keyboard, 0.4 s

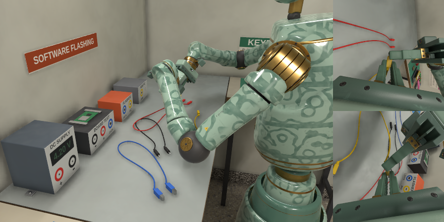R 42 391 1068, -45 68 -58, -59 -71 -38, 7. L 50 393 1038, 26 63 73, 61 -70 38, 12. Base. Camera 511, 0 42 91, 100 0 0

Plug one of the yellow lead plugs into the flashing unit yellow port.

R> z13 L> x12
